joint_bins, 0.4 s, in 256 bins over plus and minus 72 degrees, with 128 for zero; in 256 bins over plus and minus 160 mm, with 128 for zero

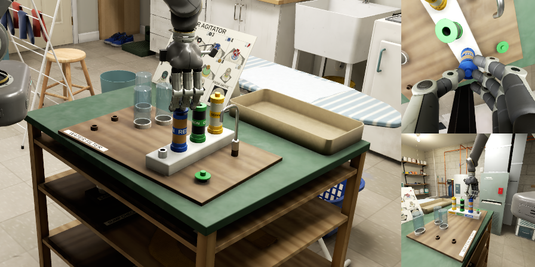R joints -29 29 -24 108 2 54 64, 569 76 202, -1 -1 -100, 14 -99 1, 13, tips 0 -18 175, 30 17 178, 0 18 178, -30 17 178. Torso joints 880. Base. Camera 280 -1326 754, 22 88 -41, 97 -22 5

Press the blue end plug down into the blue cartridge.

129 131 129 128 130 125 128 24 128 127 128 128 128 128 128 128 128 128 128 128 128 128 128 128
